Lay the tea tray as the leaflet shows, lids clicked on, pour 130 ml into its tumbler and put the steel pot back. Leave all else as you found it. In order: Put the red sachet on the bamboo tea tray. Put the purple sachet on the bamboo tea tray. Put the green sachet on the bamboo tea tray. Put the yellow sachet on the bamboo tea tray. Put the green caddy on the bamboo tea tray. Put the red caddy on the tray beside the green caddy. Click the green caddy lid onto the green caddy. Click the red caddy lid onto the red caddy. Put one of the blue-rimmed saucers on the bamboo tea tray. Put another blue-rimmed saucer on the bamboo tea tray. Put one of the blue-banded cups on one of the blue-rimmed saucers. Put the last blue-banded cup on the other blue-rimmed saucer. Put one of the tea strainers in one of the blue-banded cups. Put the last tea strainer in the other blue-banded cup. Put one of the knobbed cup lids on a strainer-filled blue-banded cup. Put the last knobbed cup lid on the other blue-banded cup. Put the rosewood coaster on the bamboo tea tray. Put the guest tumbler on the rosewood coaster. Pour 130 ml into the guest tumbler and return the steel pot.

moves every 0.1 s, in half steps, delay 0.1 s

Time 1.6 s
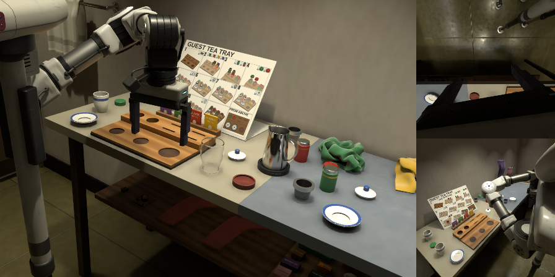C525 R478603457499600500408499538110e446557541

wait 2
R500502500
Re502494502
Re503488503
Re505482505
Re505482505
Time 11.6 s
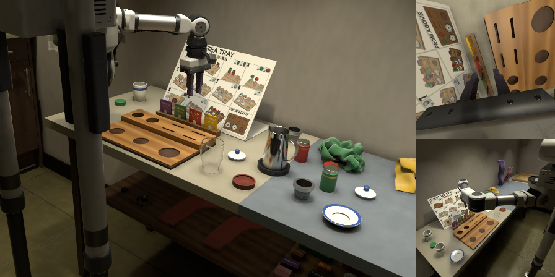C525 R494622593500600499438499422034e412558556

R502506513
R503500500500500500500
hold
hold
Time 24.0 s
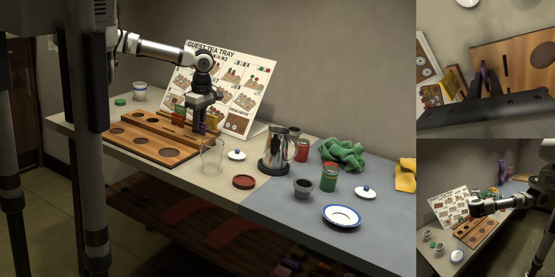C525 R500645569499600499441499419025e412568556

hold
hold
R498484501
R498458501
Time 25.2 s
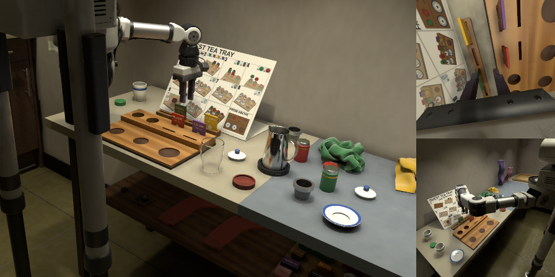C525 R486631599500600498441498419034e408562555

R476526555
R489518525503498500500
hold
hold
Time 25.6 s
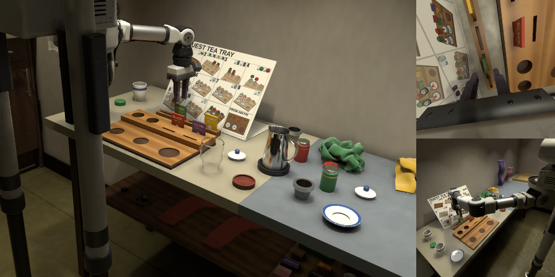C525 R482634609500600499442499419034e410565555

hold
R500524500
R502548499
R502560499
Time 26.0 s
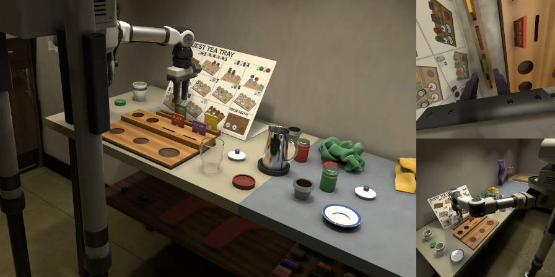C525 R482637609499600499442499419034e410565555

R502552499
R500532500
hold
hold
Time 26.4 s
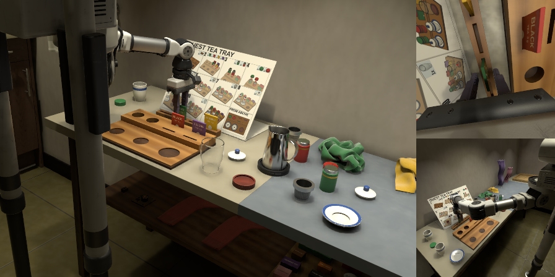C525 R482646609499600499442499419034e411570556

hold
R500500500500500500466
hold
hold
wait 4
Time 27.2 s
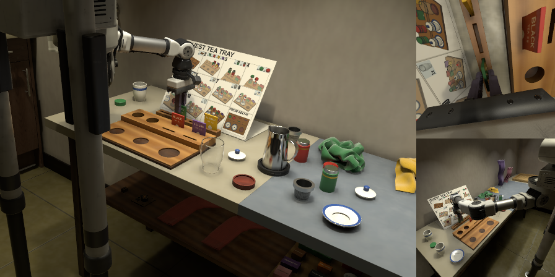C525 R482646609499600499442499419007e411570556

hold
R500490500
R500470500
R486456495
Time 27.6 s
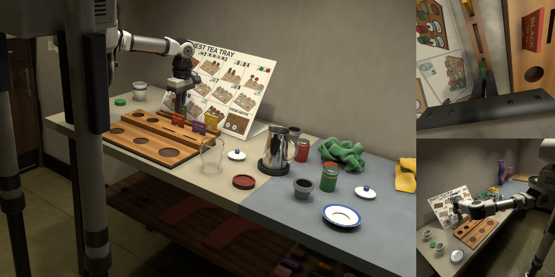C525 R482645609499600499442499419005e411570556

R462454486
R436460467
R415466446
R420472422
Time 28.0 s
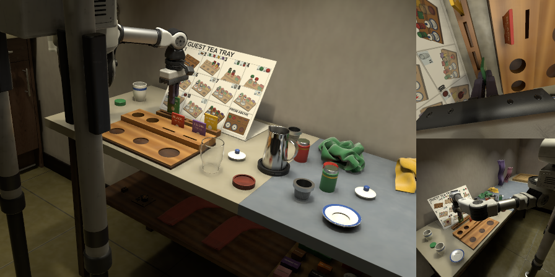C525 R473636605500600500442500419005e403565553

R446480403e416486453
R489490391498502501500e446496467
R531500390e482500489
R553508404
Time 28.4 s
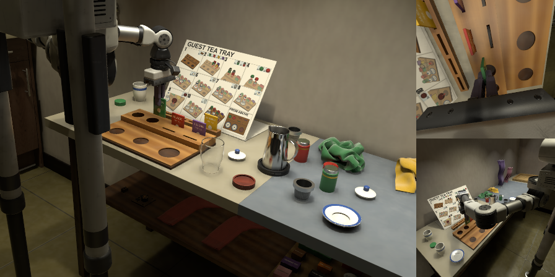C525 R465632585500600500441500419005e386562544

R552520429
R535518460
R517512483
hold
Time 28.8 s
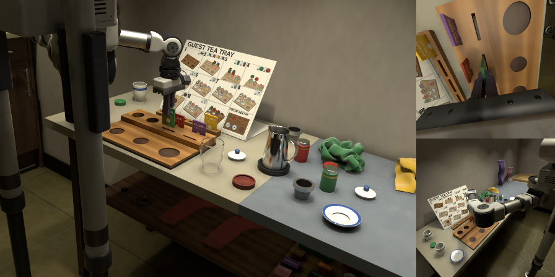C525 R474635573499600499441499419005e389563546

hold
hold
R500510500
R500520500
R500530500
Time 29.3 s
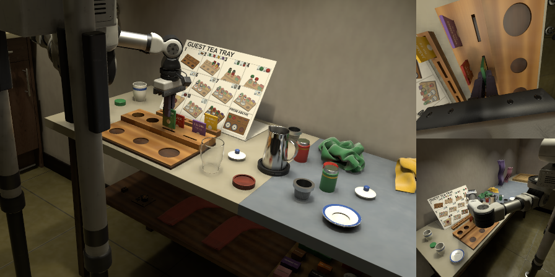C525 R474637573500600499441499419005e389563546

R500532500
R500532500
R500530500
R500520500
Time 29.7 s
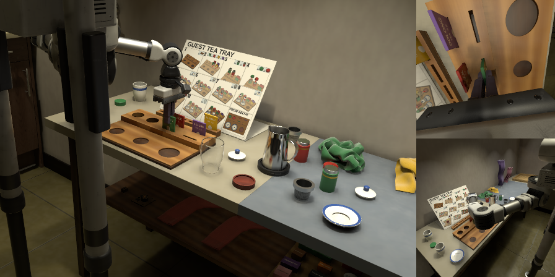C525 R474643573499600499441499419005e390566546

hold
hold
R500502500498500501529
hold
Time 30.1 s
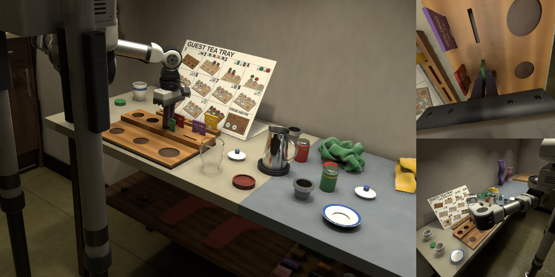C525 R474644572500600499441499419005e390567546

hold
hold
hold
hold
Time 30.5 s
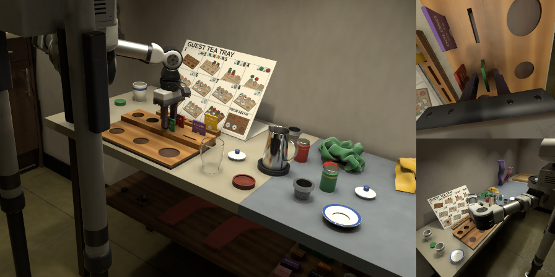C525 R474645572499600498441498419034e390568546

R500484500
R500458500
R512440506502500499500
R536442516
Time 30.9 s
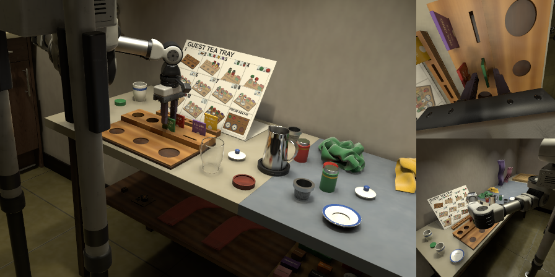C525 R474639573499600499441498419034e390566546

R570454531
R599468544
R618480552
R623492553
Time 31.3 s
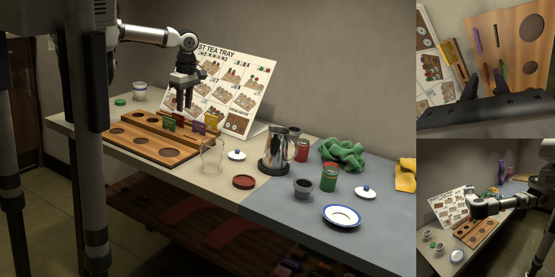C525 R489631579499600499441499419034e401561552

R609508547
R580524535
R547526520
R520516510
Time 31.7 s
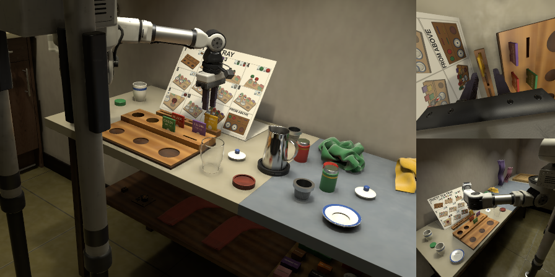C525 R509633588499600499441498419034e423563558

hold
hold
hold
R500524500
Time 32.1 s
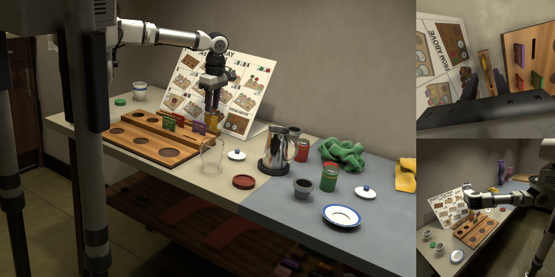C525 R510634588499600499441499419034e426564559

R500548500500502500500
R500560500e502540499
R498552501e502534499
R500532500
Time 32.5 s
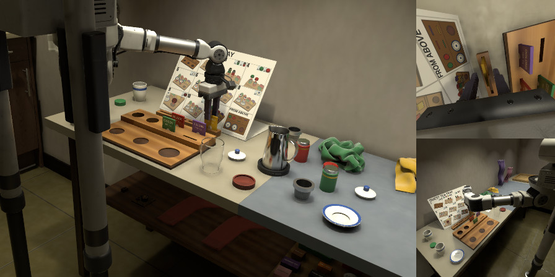C525 R510643588499600499440499420034e427568559

R500512500
hold
hold
R500500500500500500466
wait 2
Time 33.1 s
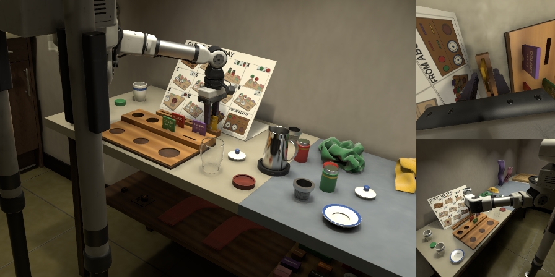C525 R510646588499600499441499420034e427571559

hold
hold
hold
hold
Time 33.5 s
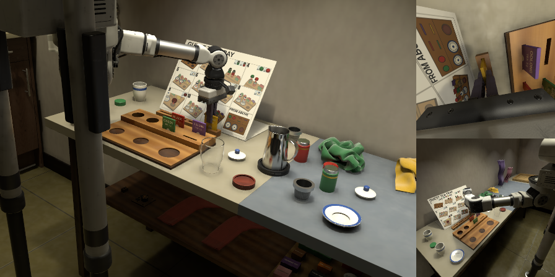C525 R510646588499600499441499420005e427571559

hold
R500488500
R500470500
R494448492
R485434476
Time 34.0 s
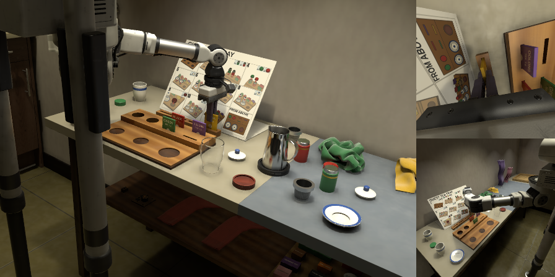C525 R510643588499600499441499420005e427569559

R470426453
R458422429
R448432412
R443450403
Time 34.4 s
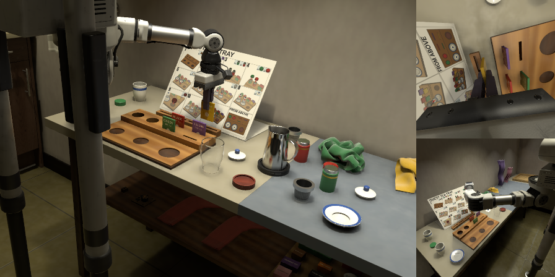C525 R505629580500600500441500419005e418561557

R445488409
R456530426
R472560451
R485570473
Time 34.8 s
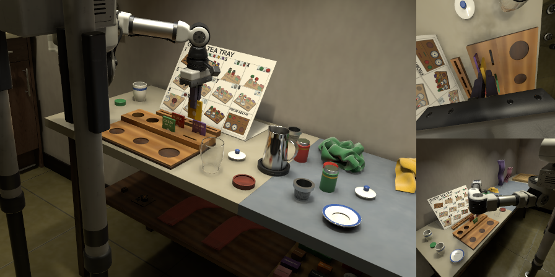C525 R495625563500600500441500419005e405558553

R495554489
R499528496500498500500
R500506500
hold
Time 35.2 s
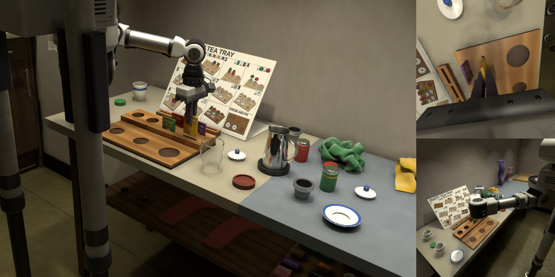C525 R493635559499600499441499419005e404563553

hold
R500510500
R500520500499500498500
R500530500e498524501
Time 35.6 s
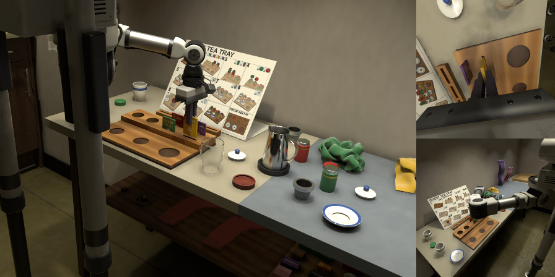C525 R493637559499600499441499419005e404563553

R500532500
R500532500
R500528500
R500518500
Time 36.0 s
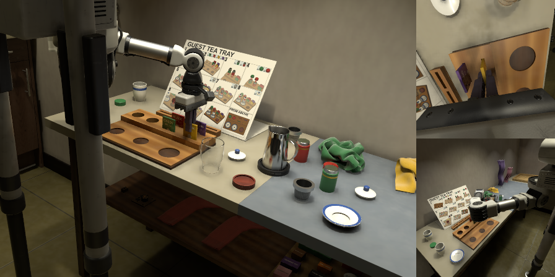C525 R493643559500600499441499419005e404567553

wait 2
R500502500
R500502500500500500540
R500502500500500500540
R500502500500500500540
R500502500500500500540
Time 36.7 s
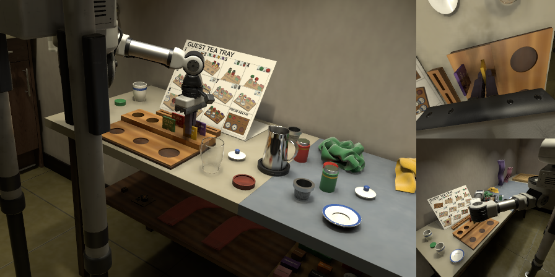C525 R493644559500600499441499419006e404568553

R500502500500500500540
R500500500500500500530
hold
hold
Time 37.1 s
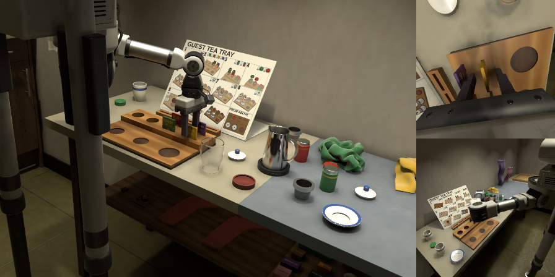C525 R493645559500600499441499419045e404568553

hold
hold
R500496500
R500472500
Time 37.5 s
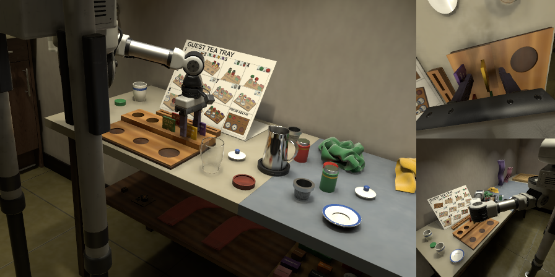C525 R493645559500600499441499419058e404568553

R503446498
R525438487
R553446471
R584456456
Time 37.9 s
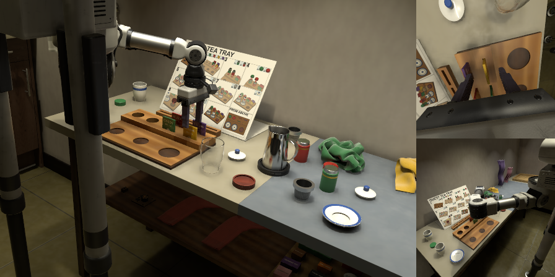C525 R496635557500600499441499419058e405564554

R604458446
R615460438e618490522
R619464435e625492515
R619470435e628490505
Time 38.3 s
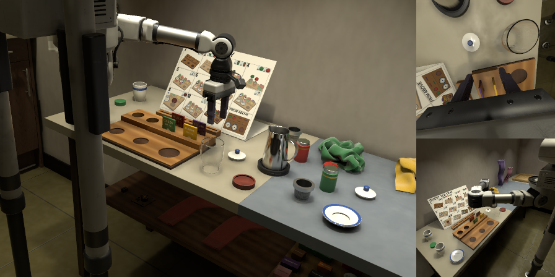C525 R517626546499600499441499419058e424560558

R620474437e631490496
R620474437e629492487
R620478434
R620484434
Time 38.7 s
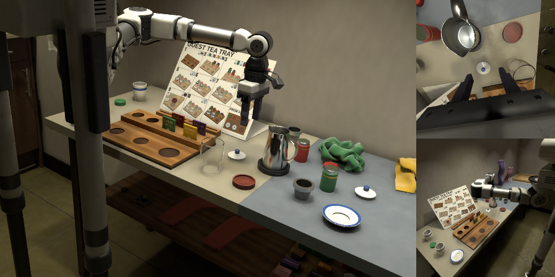C525 R541621534499600499442498419058e451558558

R621488436
R621492436
R621498436
R621508436
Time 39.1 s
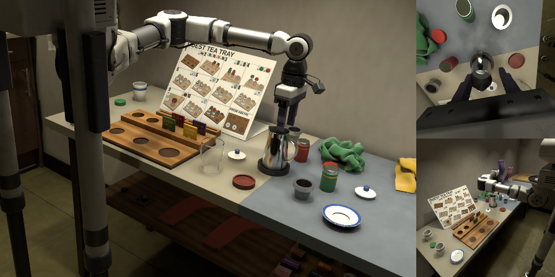C525 R565619520498600499441498419058e476557550

R620522437
R611542441
R596560449
R565570467502500499500
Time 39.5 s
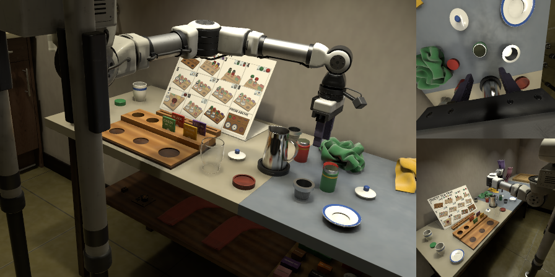C525 R588625508498600499442498419058e499560534

R535566484
R513542498
R504516502
hold
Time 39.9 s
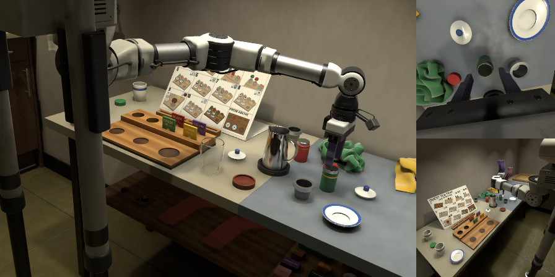C525 R595635504498600500441499419058e508566525

hold
hold
R498522501500500500514
R498540501
R498550501
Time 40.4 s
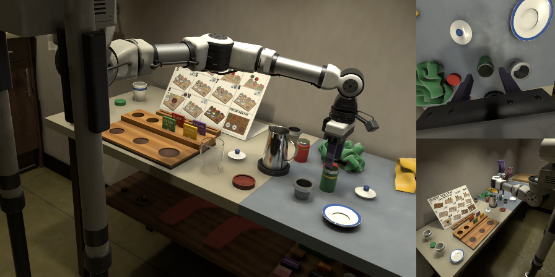C525 R594638505499600500441499419058e508567525

R500544500
R500542500
R500536500
R500524500
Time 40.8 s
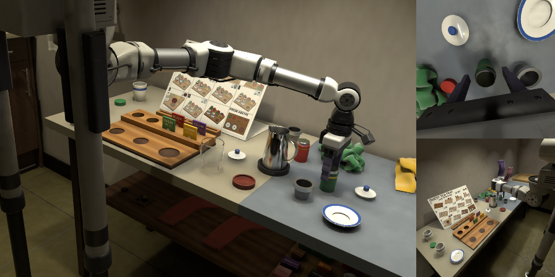C525 R594647505499600500441499419072e508572524

R500510500
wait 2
R500500500500500500460
R500500500500500500460
R500500500500500500460
hold
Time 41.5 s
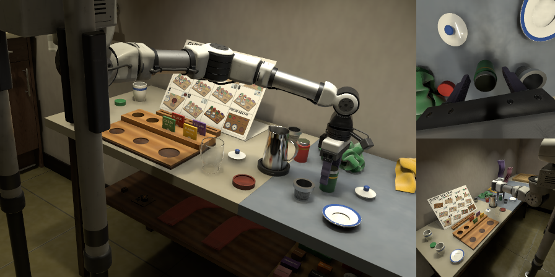C525 R594649505499600500441499419072e508573524

R500500500500500500460
R500500500500500500460
R500498500500500500460
R500500500500500500490
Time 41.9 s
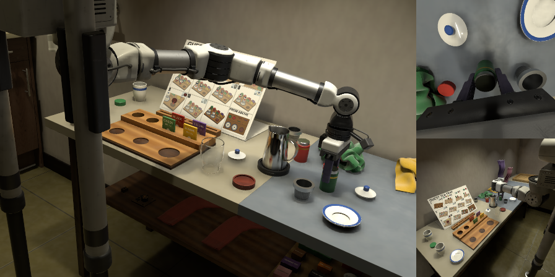C525 R594649505499600500441499419043e508573524

R500482500500500500490
R500450500500500500490
R492410506
R478386514
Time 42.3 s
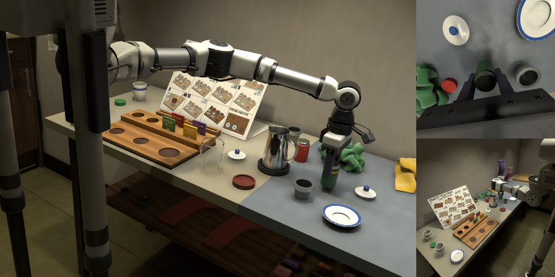C525 R594643505499600500441499419043e508571524

R457380529
R435392543e441450561
R416410554
R403428564
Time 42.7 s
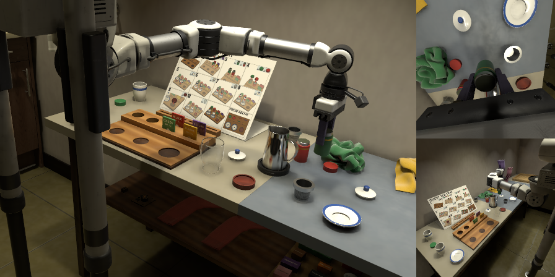C525 R585620511499600500441500419043e500560533

R394444568
R389460572
R386472574
R384482575
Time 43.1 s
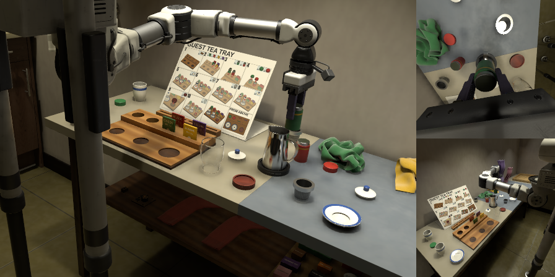C525 R564609525500600500441500419043e480553547

R382490576
R382496576
R382502576
R384506575
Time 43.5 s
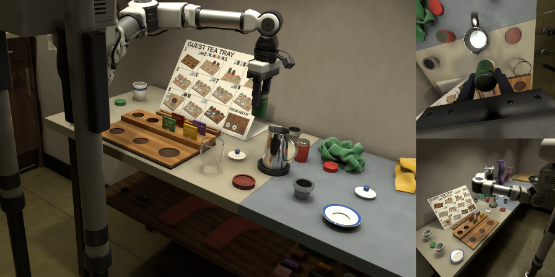C525 R541607540499600499442499419043e455552556

R384510575
R384512575
R384516575500500500500
R386520574
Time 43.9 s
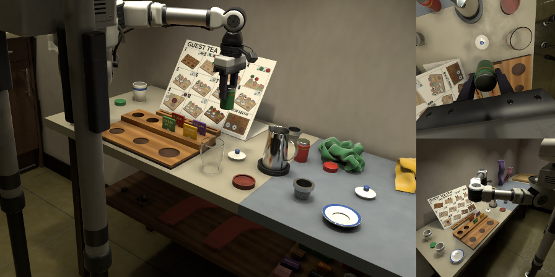C525 R517609555500600499441499419043e430553558

R386522574
R387524573
R387528573e409524470
R387532573
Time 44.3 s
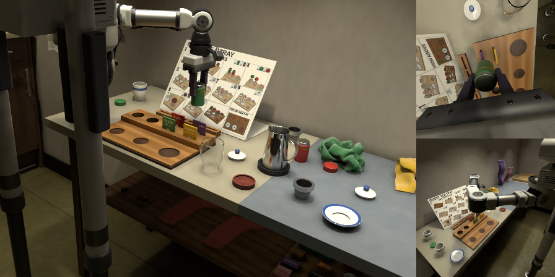C525 R495614569500600499441499419043e408556554

R387534573
R389534572
R390538573
R392542572
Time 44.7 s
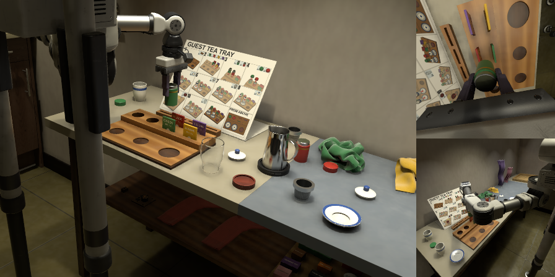C525 R472621584500600499441499419043e392561547

R392548569
R395552567
R409554559
R435552543
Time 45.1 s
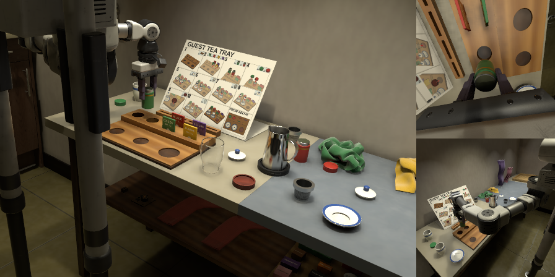C525 R451631598500600499441499419043e382565541

R463538524
R484518509
hold
hold
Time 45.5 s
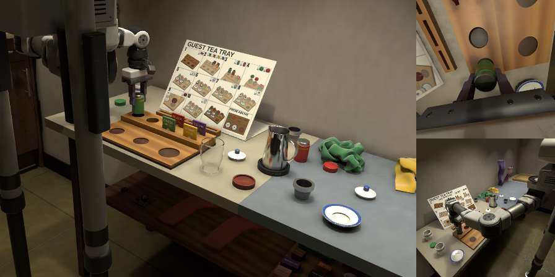C525 R444637602500600499441499419043e380569539

hold
hold
hold
R503500500
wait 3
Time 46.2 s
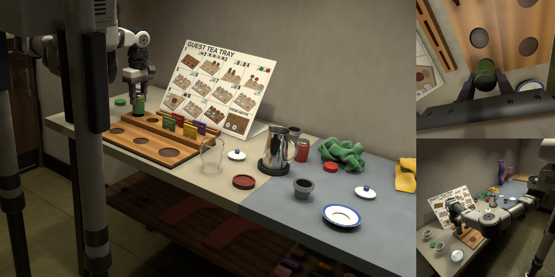C525 R444637602500600499441499419043e380569539

R499510498
R499520498
R499528498
R500530500
R500532500502500499500e502526499
